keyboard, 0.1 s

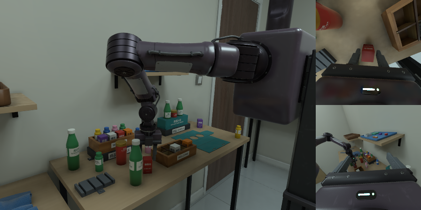R 372 15 1149, -97 7 -23, -23 9 97, 110. L -35 397 773, -1 100 5, 99 0 16, 48. Base. Camera 458, 1 20 98, 100 -3 0

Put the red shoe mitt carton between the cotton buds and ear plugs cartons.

L> x3
